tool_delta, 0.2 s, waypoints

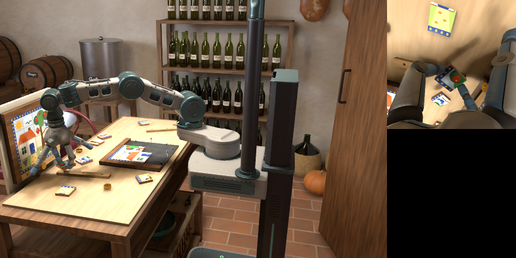R -509 613 1262, 4 100 5, -78 -1 63, 49, tips 0 -34 157, 127 0 136, 0 34 157, -125 0 137. Base. Camera 1510, 0 35 94, 100 0 0

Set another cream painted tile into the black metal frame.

R438499503498499465485t500512496i500500500m500477491r499500499 B500500500
